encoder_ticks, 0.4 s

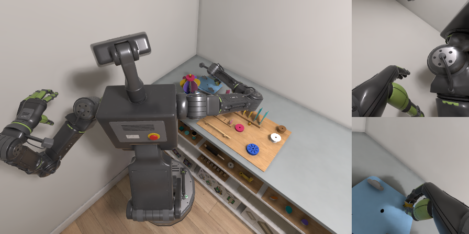R joints 45 64 -53 103 33 -79 80, 509 -416 37, 5 -2 -100, 74 -67 5, 4, tips 15 38 125, 24 58 126, 7 57 125, -10 41 63, -22 39 57. L joints 138 138 -10 130 148 -110 7, 9 343 374, 69 14 -71, -73 17 -66, 96, tips 15 12 123, 21 -106 124, 4 -106 125, -13 -107 122, -28 -104 102. Torso joints 437. Base. Camera -441 -162 879, 61 3 -79, 0 -100 -4
2561,2778,1442,3223,2420,1149,2953,4,15,38,125,24,58,126,7,57,125,-10,41,63,-22,39,57,3619,3622,1933,3530,3728,801,2131,96,15,12,123,21,-106,124,4,-106,125,-13,-107,122,-28,-104,102,437,0,0,2048

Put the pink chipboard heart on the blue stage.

2561,2778,1442,3222,2419,1150,2953,14,15,32,125,24,62,126,7,61,125,-10,41,66,-21,39,60,3618,3622,1933,3530,3728,801,2131,96,15,12,123,21,-106,124,4,-106,125,-13,-107,122,-28,-104,102,437,0,0,2048
